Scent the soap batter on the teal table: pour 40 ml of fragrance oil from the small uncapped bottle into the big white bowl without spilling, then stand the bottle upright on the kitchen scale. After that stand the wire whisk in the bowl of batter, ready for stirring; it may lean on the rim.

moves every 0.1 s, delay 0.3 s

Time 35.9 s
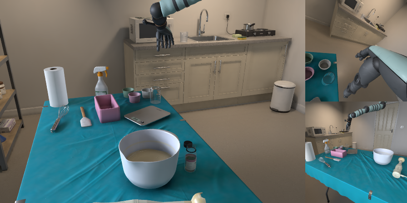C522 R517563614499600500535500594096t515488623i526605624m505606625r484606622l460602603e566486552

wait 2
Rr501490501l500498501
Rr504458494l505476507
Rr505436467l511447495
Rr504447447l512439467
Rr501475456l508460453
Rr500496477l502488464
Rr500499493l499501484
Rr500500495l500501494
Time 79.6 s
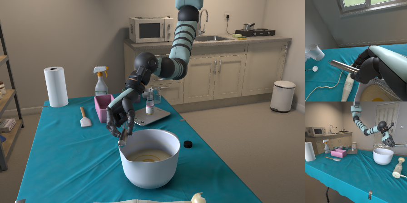C522 R488588408524573435403523490014t515531624i522560625m505560626r488543555l472540551e534569515

R510498496
hold
hold
hold
hold
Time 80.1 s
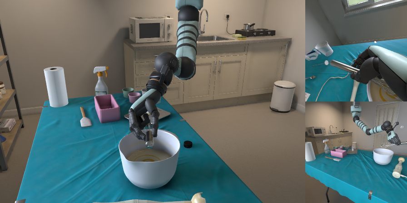C522 R501586403526570433404524488014t515531624i522560625m505560625r488543555l472540551e539568514

hold
R499509505496500499500
R499518511492499498500
R498528518488499498500
R498530519485499497500
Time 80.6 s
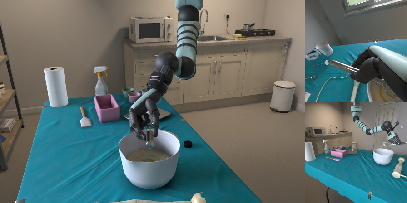C522 R501586403526569433404524488014t515531624i522560625m505560625r488543555l472540551e539571516

R499533521484499496500
R499533521484499496500
R499533520484498497500
R499532519485498497500
R500526515489499497500
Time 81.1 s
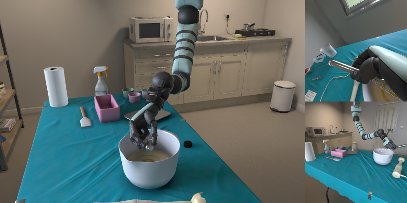C522 R500600411529552420405525481014t515531624i522560625m505560625r488543555l472540551e537591534

R500519510494499498500
R500512505
R499509504
hold
R500501500
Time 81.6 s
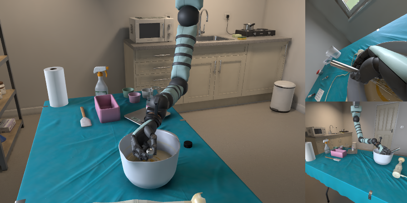C522 R500615419534531411407524473014t515531624i522560625m505560625r488543555l472540551e537602551

hold
R500500500
Rt502517495i500493498m500489495
R499500500t501506498i500498499m500496498
Rt500499500i500501500m500501500
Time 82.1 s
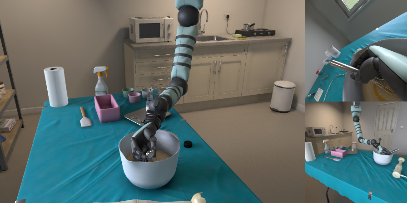C522 R500616420534531411407524473014t515531624i522560625m505560625r488543555l472540551e537603552

R498500499
Ri500501500m500501500
R498500499t500500499i500501500m500501500
R498499501t500497500i500503500m500503500
R496494507t500494499i501507500m500508499r500499503l500499502
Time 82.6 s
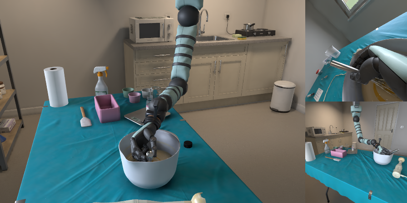C522 R500617420534531411407524473018t515529625i522561625m505562626r488543555l472540551e537602551

R495488514t500493500i501508500m500508499r500499505l500499504
R493482519t500496500m500506500r500499505l500499504
R492476520r500499505l500499505
R493466518r500499505l500499504
R495458514r500499505l500499503
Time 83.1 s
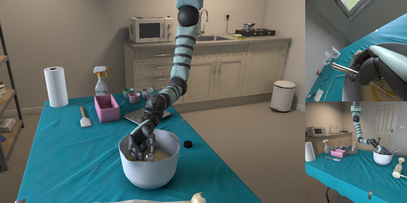C522 R498613424534531411407524473031t515523624i522568625m505570625r488542559l472539554e536604555

R496454511r500499503l500499502
R496456509
R497466507
R498477505
R499488502
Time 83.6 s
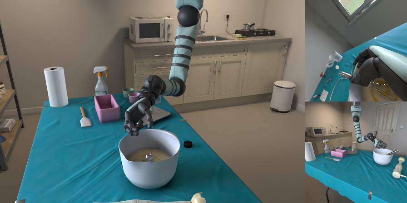C522 R495592433533531411407524473033t515523624i523570625m505571626r489540566l473538559e533604556

hold
R500500500
hold
hold
hold
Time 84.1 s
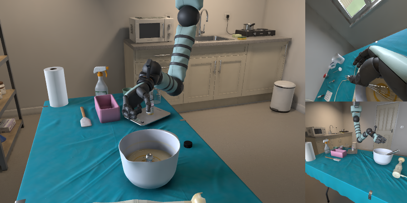C522 R494583434534531411407524473033t515523624i523570625m505571626r489540566l473538559e531603554

hold
hold
hold
hold
hold
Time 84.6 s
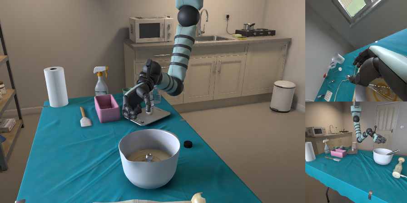C522 R494583434534531411407524473033t515523624i523570625m505571626r489540566l473538559e531603554

hold
hold
hold
hold
hold
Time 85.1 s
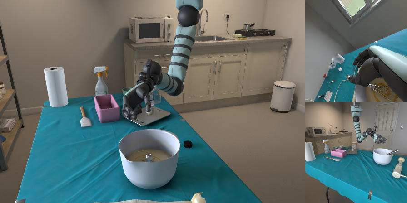C522 R494583434534531411407524473033t515523624i523570625m505571626r489540566l473538559e531603554

hold
hold
hold
hold
hold
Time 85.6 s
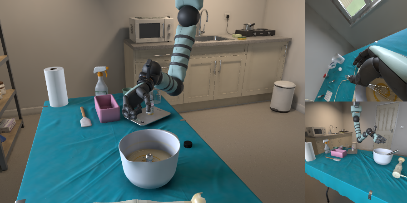C522 R494583434534531411407524473033t515523624i523570625m505571626r489540566l473538559e531603554

done
